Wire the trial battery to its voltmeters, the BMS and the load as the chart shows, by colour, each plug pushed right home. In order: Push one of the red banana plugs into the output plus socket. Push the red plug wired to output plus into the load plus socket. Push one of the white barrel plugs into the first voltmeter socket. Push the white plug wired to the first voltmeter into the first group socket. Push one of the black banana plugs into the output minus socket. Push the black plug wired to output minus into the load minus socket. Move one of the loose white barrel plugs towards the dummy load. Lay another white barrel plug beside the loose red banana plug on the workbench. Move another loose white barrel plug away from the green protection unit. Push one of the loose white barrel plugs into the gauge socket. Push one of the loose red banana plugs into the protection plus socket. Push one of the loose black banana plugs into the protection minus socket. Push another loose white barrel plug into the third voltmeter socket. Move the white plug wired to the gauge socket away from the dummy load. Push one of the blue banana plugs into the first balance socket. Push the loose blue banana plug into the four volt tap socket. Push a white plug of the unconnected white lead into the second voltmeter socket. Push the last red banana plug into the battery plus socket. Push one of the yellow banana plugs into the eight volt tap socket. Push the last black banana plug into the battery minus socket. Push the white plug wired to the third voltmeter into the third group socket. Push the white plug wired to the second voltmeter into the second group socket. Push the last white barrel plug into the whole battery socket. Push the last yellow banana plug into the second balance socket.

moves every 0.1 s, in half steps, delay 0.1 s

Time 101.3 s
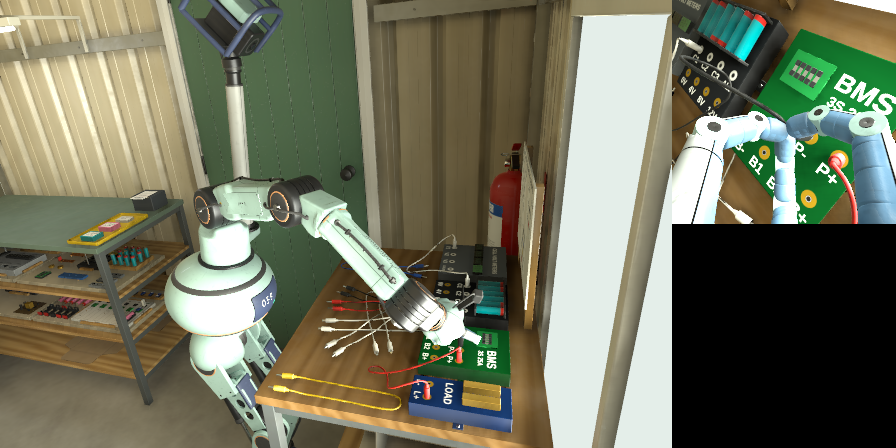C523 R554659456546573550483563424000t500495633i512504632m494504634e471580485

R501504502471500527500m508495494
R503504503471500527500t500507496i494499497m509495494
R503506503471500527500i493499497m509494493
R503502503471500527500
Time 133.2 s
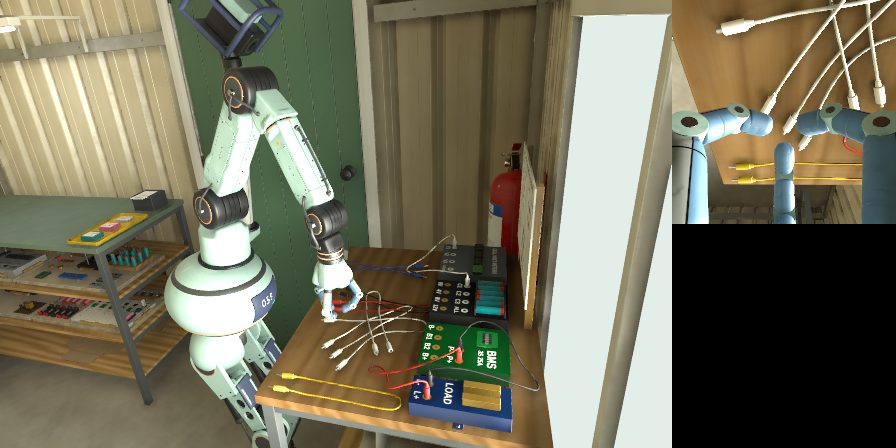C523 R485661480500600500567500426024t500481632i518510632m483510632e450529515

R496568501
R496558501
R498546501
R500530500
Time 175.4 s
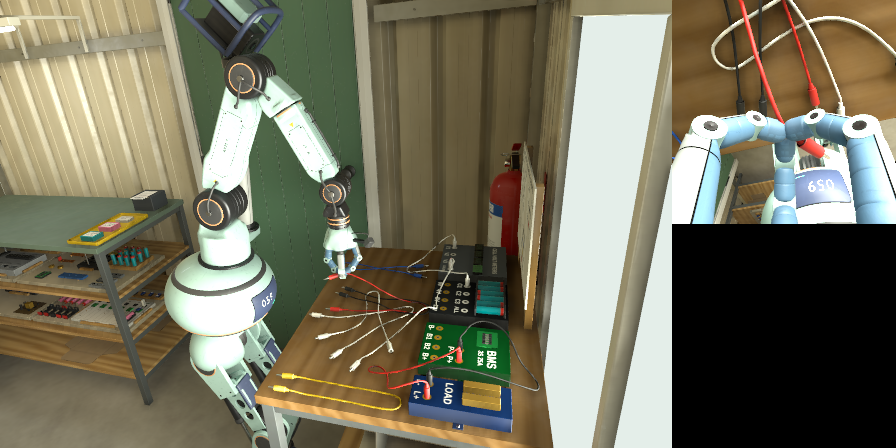C523 R491655523500600497414499450000t500494632i507504632m495504633e445520538

R513484480488436503500t500510493i487492489m513491488
R514486477487436504500
R515486475487436506500
R517486472488436508500
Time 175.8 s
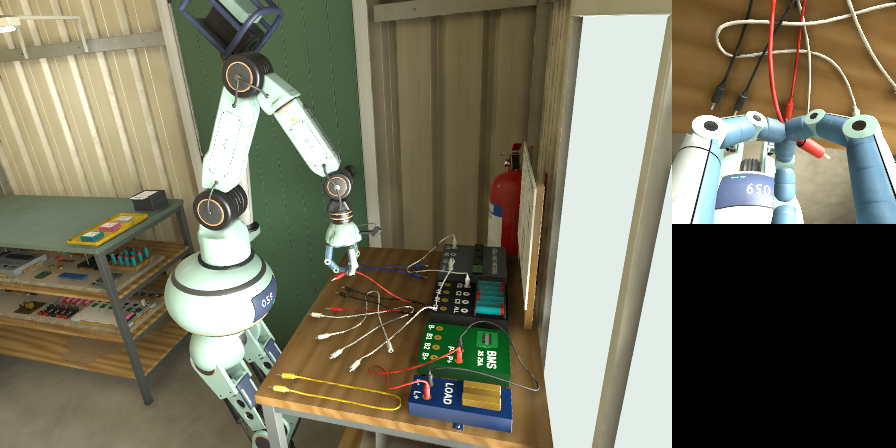C523 R495650517501599487453489412000t500494632i507504632m495504633e443519539

R516488470486438510500
R518490468485436513500
R520490469485436513500
R520492467486438515500
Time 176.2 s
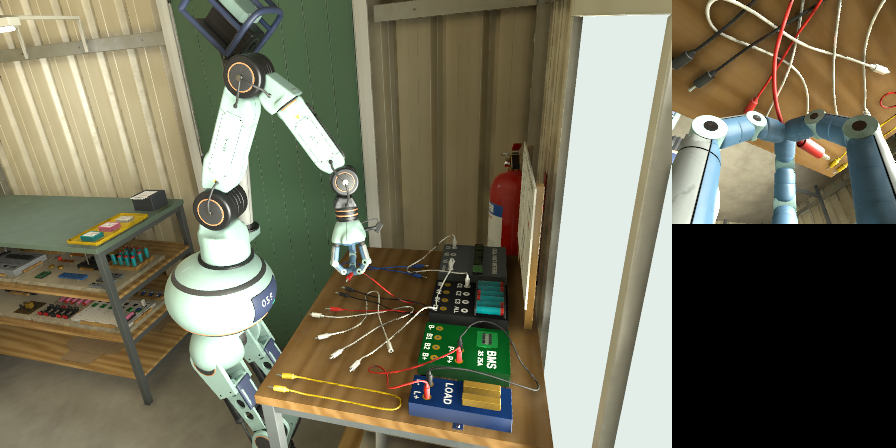C523 R498648510501597477501477403000t500494632i507504632m495503633e444519539

R520492467486440515500
R520492467484440517500
R521492465485438519500
R521494465485440521500
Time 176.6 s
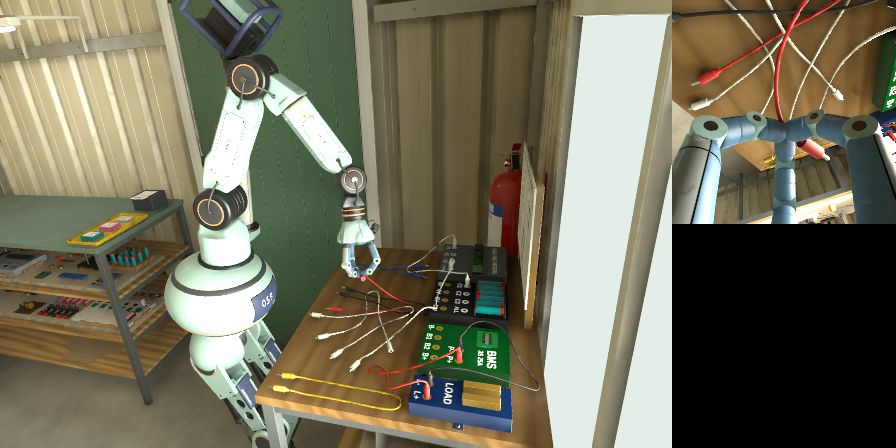C523 R503646502502594467548470418000t500494632i507504632m495504633e447521538

R523494464483440522500
R522494462482440524500
R522494462482442524500
R524494462483442526500
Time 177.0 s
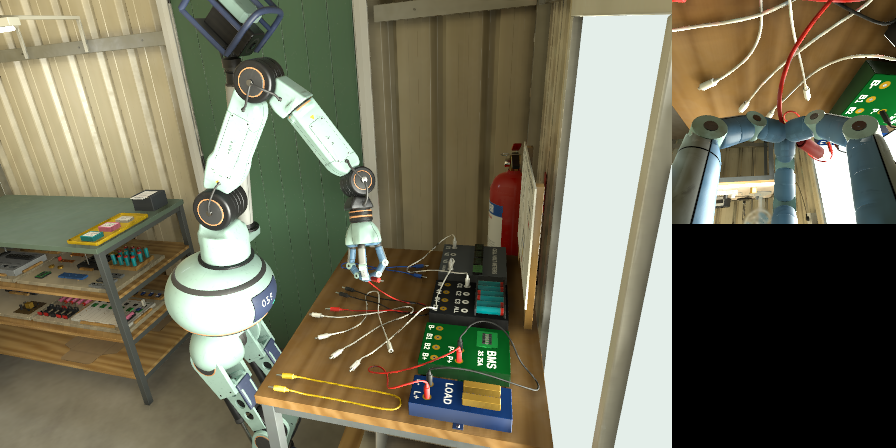C523 R507645495502590457580473447000t500494632i507504632m495504633e450522537

R522496462483444528500
R524496462482444530500
R524498462482446530500
R524498462482446530500
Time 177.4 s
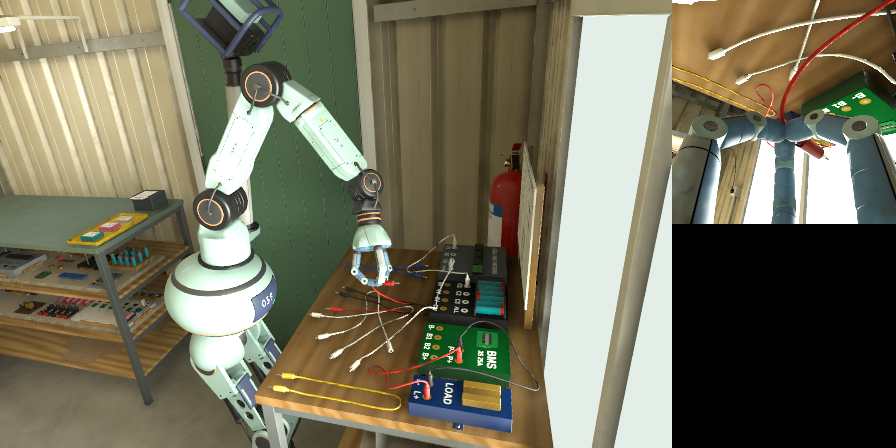C523 R513644486504585447599489489000t500494632i507505632m495503633e454525535

R524498460482448532500
R524498460481448535500
R524500462479448535500
R525500459480448537500
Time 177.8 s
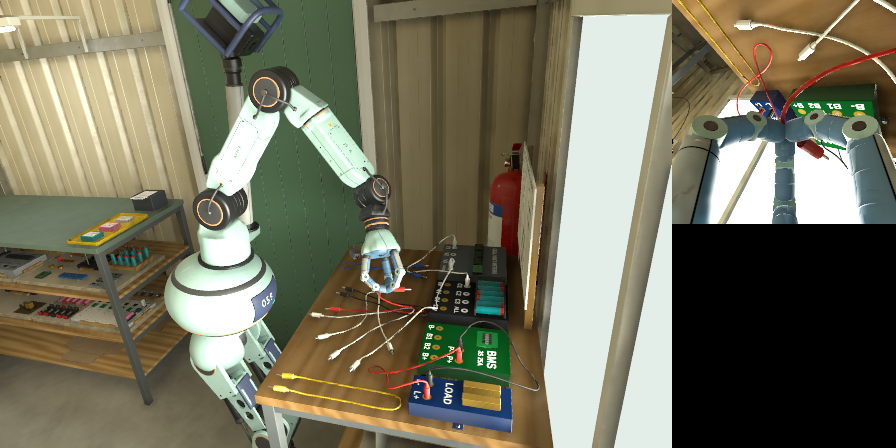C523 R518643477506578438594516529000t500494632i506505632m495503633e459528533

R525500459480450539500
R527500459480452537500
R527504459480452539500
R527504459479454542500
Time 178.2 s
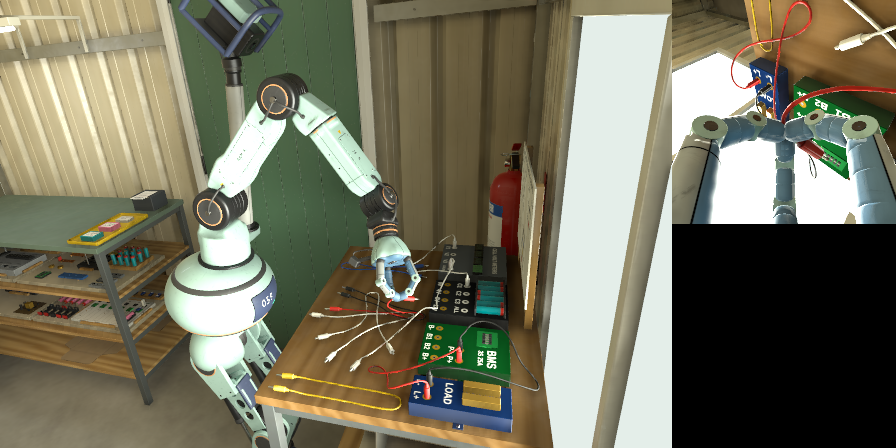C523 R525644466510569428564551558000t500494632i506505632m495503633e465534530

R527504457477454542500
R527506457477456542500
R527508459477458542500
R527510459478458544500
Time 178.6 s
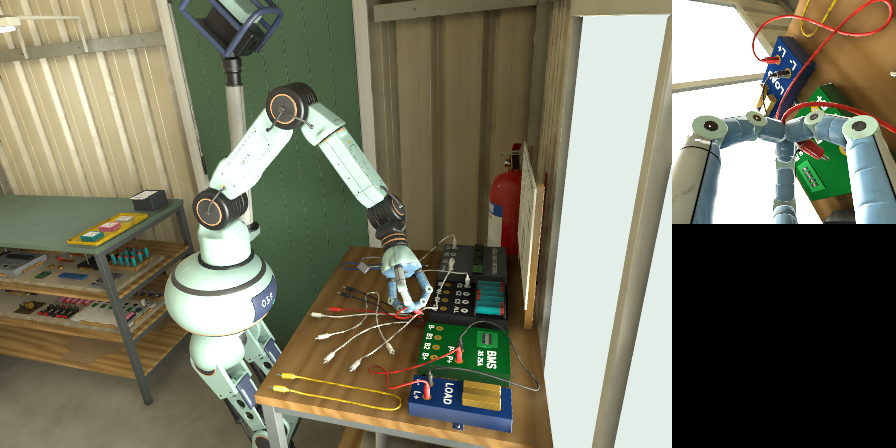C523 R531645457514560421522576561000t500494632i506505632m495503633e470540526

R529512458476458545500
R528514460477460542500
R527518463479464542500
R527520465484476530500
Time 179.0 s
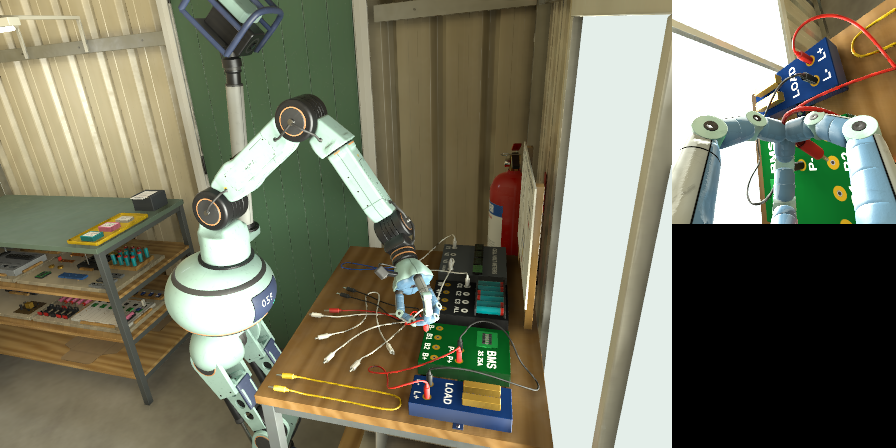C523 R536647449518553417482585550000t500494632i506505632m495503633e474545523

R526526469488486516500
R521526479t500508494i489493491m512492490
R513520488498498501500t500509493i488492489m513492488
R507512496t500508495i490493492m511493491
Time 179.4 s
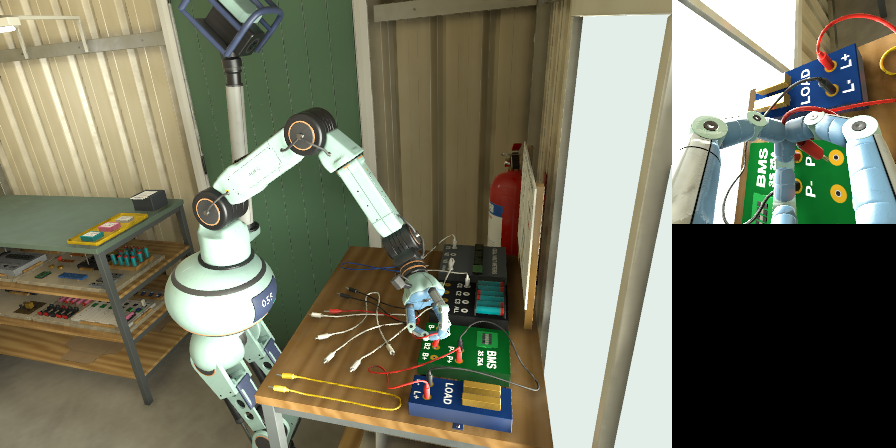C523 R541652443520549415468585541000t500494632i506505632m495503633e479553519

R502504499t500505497i494496495m507495494
Rt500504498i495496496m506495495
hold
hold
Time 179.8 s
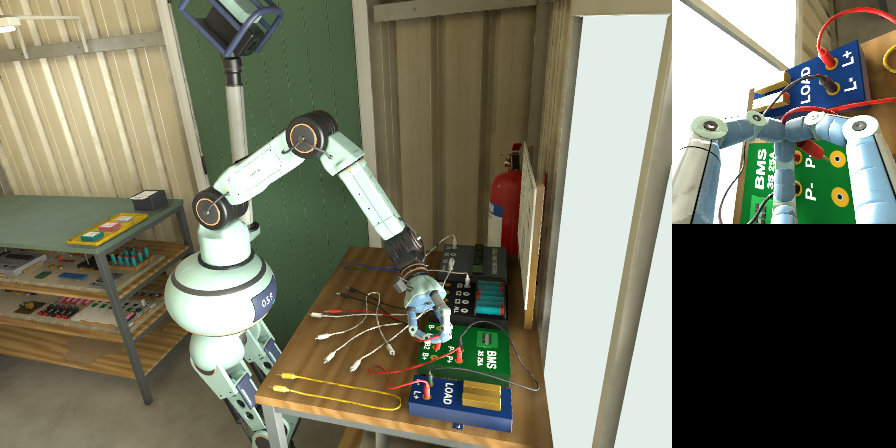C523 R542653443520548415468585541000t500494632i507505633m495504633e480554518

hold
hold
R494508500
R489516499
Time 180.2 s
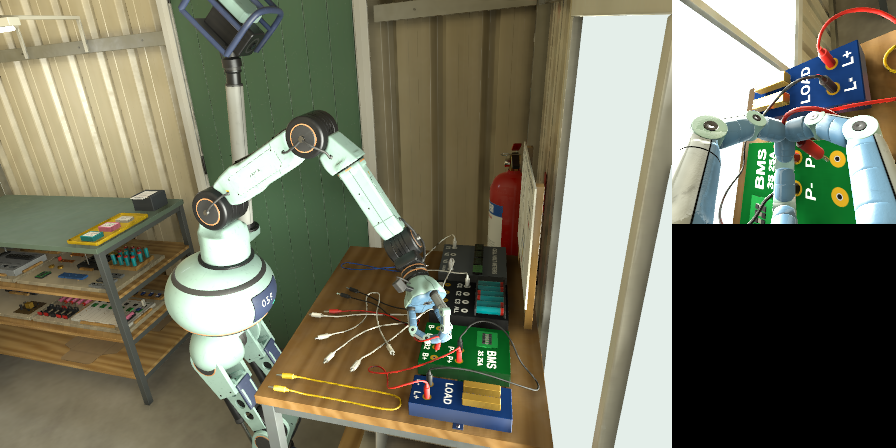C523 R541654443520549415468585541000t500494632i507505633m495504633e480555518

R495516497
R501512498
R504510499
R504510499
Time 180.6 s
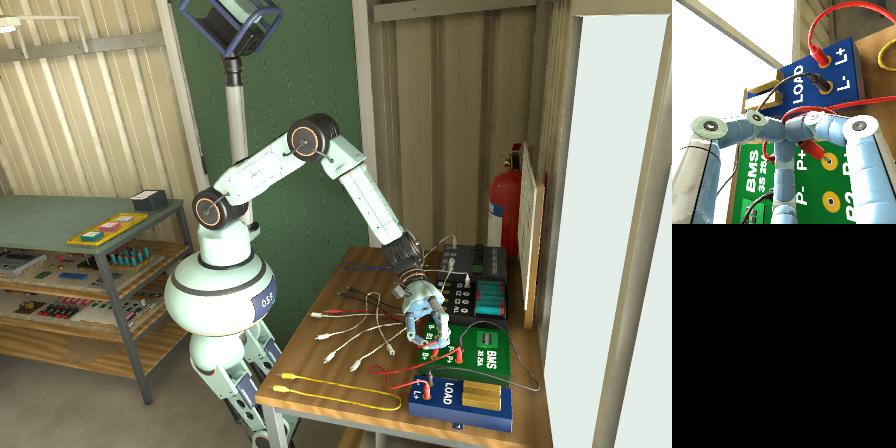C523 R541657442520549415468585541000t500494632i507505633m495504633e481557517

R504510499
R504508501
R500504506
R495500512502500501500t500505497i494496495
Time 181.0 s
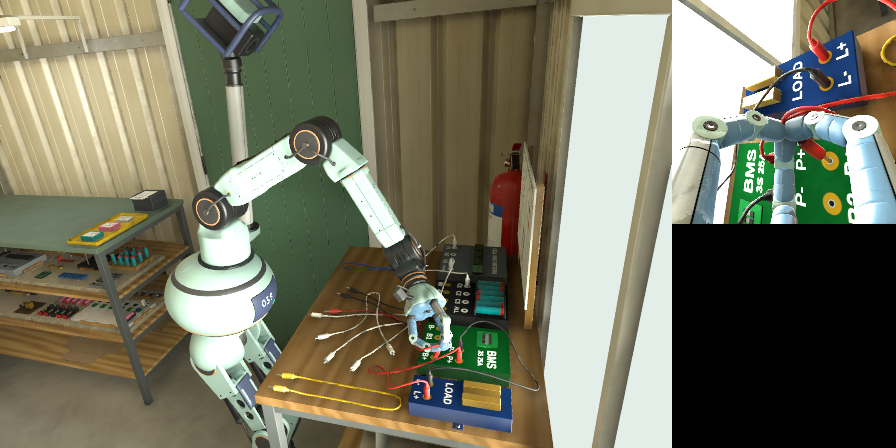C523 R542658442520548415468585541000t500493633i507504633m495503633e481558517

R494500514516500504500i493496495m508495494
R495502512529500506500t500507496i491496494m509495493
R495504510536500508500t500508494i490496492m511495491
R497506509536500510500t500510493i488495491m513495490
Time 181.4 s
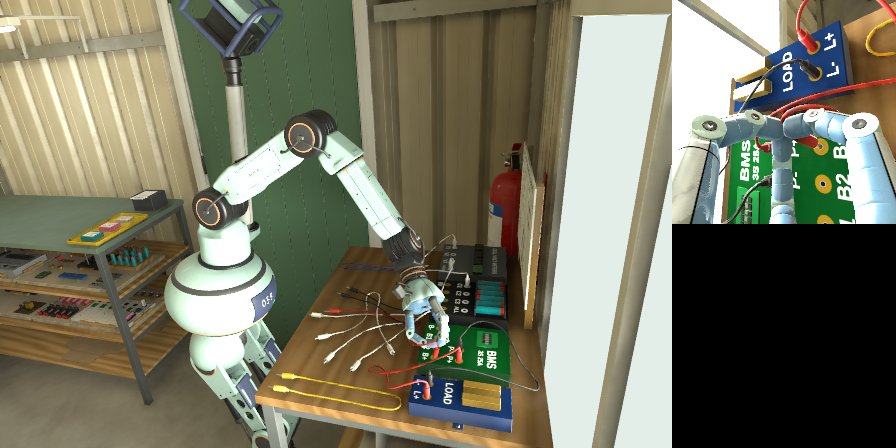C523 R540658445518563425465576555000t500492634i509502633m494501633e478552517

R498508509536500510500t500511492i486495490m514494489
R500508506536500508500t500512491i485494489m515494488
R501510502538500508500
R501510498538500508500
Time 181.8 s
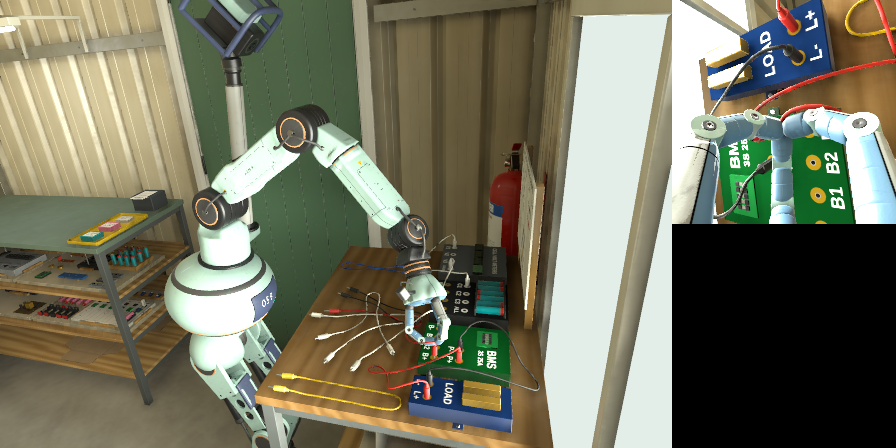C523 R540659447514580441461559571000t500492634i509502632m494501633e475550515

R501510496536500508500
R501506496538500508500
R501508496538500510500
R501508498536500508500
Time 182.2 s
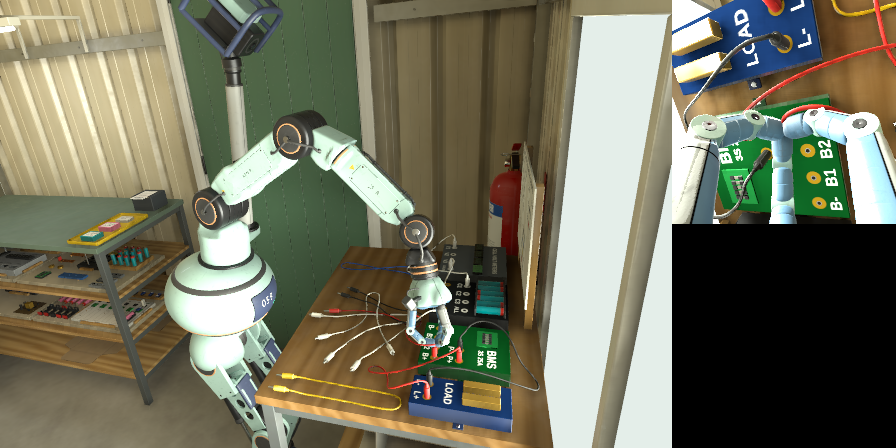C523 R540660447507594468458532585000t500493633i509502632m495501633e474554508

R501508498533500507500i485494489
R501510498527500507500
R500514500516500504500
R499518502
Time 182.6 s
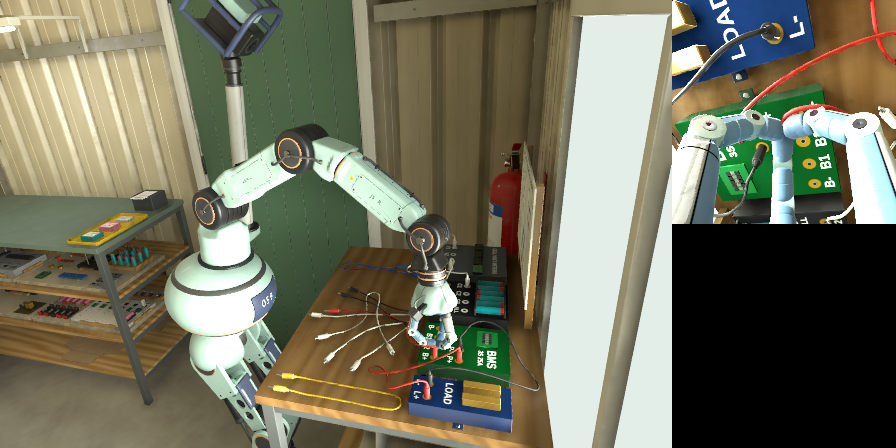C523 R540660447503599485457515589000t500493633i509502632m495502632e475559503

R497520503
R496524501502500501500
R498526501
R498524501
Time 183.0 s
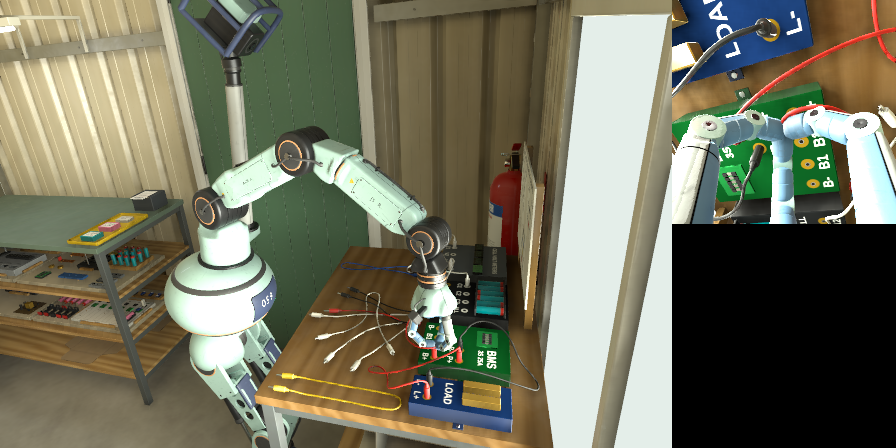C523 R540662448503599486457514589000t500493633i509503632m495502632e475561502

R498524501
R498528501
hold
hold
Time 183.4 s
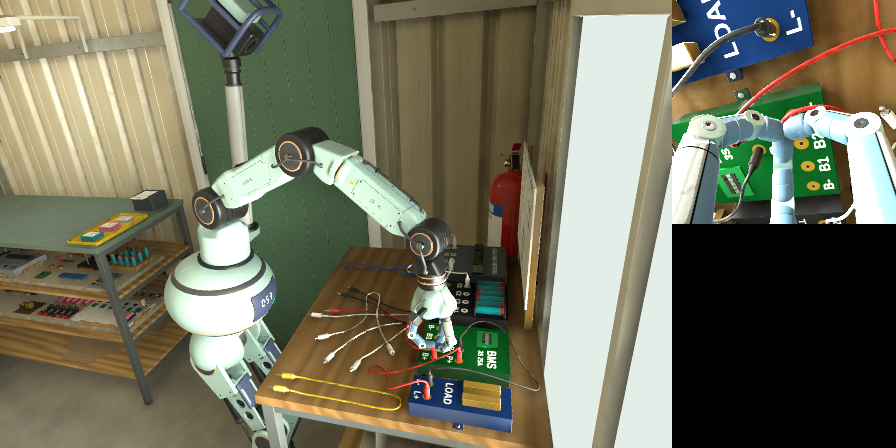C523 R540662448504599486457514589000t500493632i509503631m495502632e475561502

R498520501t500511493i485494491m514493490
R498512501t500505495i490497494m508497493
R498504501t500495499i500503499m497503498
R498498501t500488501i507507501m489508501
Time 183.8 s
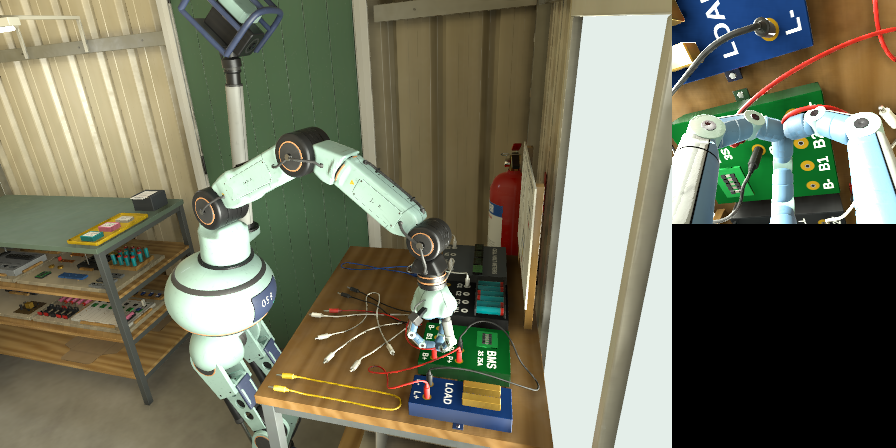C523 R540662448503599487457513589000t500492631i510503631m494502631e475561502

R500494500t500487501i508508502m488509502
R500490500t500491501i508508502m489508502
R497478503t500497500i505503501m496503501
R493466511499502498500i501500500m499500500
